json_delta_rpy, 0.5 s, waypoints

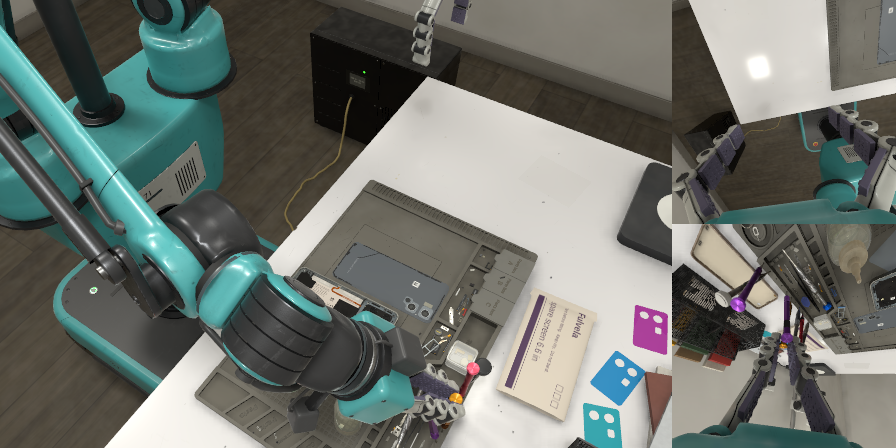R 730 -181 121, 47 41 -78, -67 74 -1, 13. L 482 288 201, 0 0 -100, 0 -100 0, 116. Camera 761 -432 704, -34 52 -78, 84 54 -1

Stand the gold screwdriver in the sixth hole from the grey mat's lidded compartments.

{"right": {"position": {"x": -0.9, "y": -0.8, "z": 3.7}, "rotation": {"roll": -0.1, "pitch": 0.0, "yaw": 0.0}, "grip": 0.24}, "left": {"position": {"x": 0.1, "y": -0.1, "z": 0.0}}}
